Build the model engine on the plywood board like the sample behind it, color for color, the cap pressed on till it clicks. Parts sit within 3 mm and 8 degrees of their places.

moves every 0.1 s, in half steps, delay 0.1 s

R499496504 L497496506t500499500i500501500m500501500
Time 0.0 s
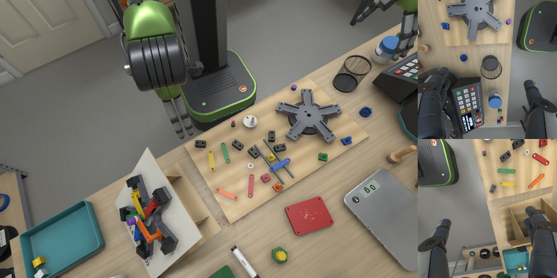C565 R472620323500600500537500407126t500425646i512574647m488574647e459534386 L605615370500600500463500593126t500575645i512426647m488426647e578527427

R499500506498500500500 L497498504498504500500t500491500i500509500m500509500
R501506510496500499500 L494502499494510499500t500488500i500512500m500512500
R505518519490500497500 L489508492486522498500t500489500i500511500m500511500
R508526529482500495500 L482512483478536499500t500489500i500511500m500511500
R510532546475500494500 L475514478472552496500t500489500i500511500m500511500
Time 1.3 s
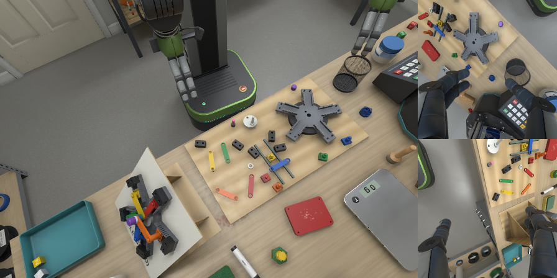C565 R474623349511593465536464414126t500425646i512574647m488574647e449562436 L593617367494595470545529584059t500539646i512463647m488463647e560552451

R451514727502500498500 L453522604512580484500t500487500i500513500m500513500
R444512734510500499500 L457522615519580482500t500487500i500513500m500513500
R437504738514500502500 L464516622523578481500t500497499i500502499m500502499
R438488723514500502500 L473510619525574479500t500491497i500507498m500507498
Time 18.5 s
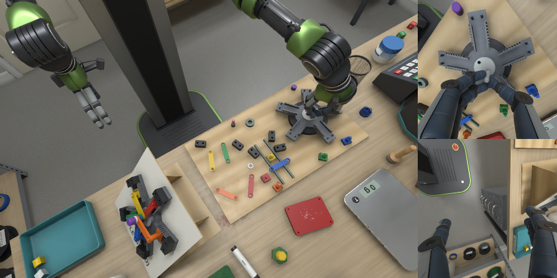C565 R411634336515596475547471417126t500425646i512574647m488574647e370560409 L572656337496600507594507468000t500508646i512489647m488495645e504577402

Lt500505500i500496500m500495500
Li500496500m500497500
Lt500503500i500499500m500497501
Lt500502500m500497502
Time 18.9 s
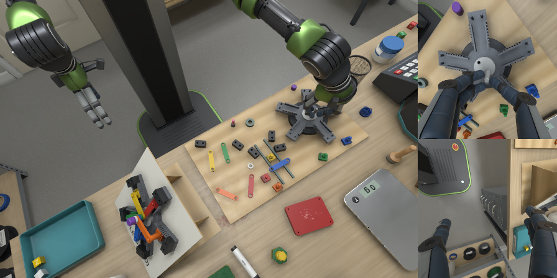C565 R411634336515596475547471417126t500425646i512574647m488574647e370560409 L572656337496600508594507468008t500513646i512485647m488490645e504577402

hold
Lm500498501
hold
Lm500499500
hold
Lm500499500
L500492500
L500482500
L498462502t500503500i500498500m500497500
L492438501
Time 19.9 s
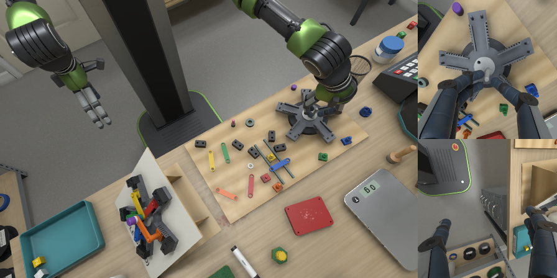C565 R411634336515596475547471417126t500425646i512574647m488574647e370560409 L572655337496600507594507468011t500514646i512486647m488487647e504577402

L467432501500504500500
L431446500498510500500
L395474501496516499500
L373496500496520499500
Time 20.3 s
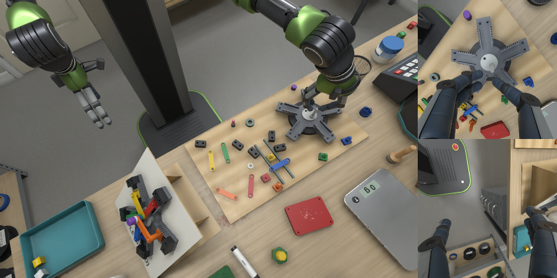C565 R412634336515596475547471417126t500425646i512574647m488574647e370560409 L568645336496600507594506466016t500517646i512484647m488484647e500578406

L363510498494520499500
L361516498494520499500
L361518500494520499500
L361518500494520499500
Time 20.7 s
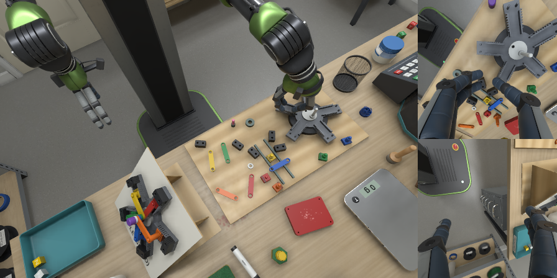C565 R411634336515596475547471417126t500425646i512574647m488574647e370560409 L546645336498600505589504455017t500517646i512484647m488484647e492579417

L361518500494522499500
L363520500494522499500
L375524500496520499500
L395536499496516499500
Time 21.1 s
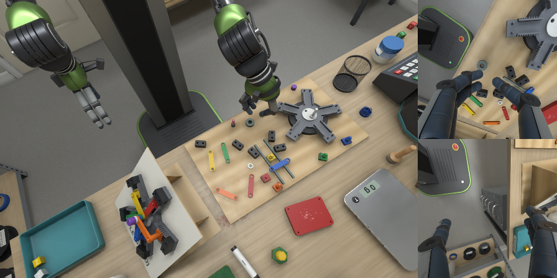C565 R411634336515596475547471417126t500425646i512574647m488574647e370560409 L524648336500600502583501445017t500517646i512484647m488484647e491578428

L425542499
L456542500498506502500
L480532499
hold
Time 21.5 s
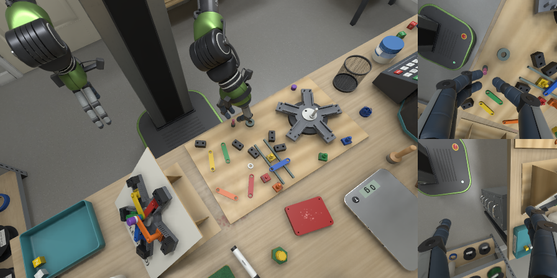C565 R411634336515596474547471417126t500425646i512574647m488574647e370560409 L509654336501600500579499439017t500517646i512484647m488484647e493577430

hold
hold
hold
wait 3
L500506502
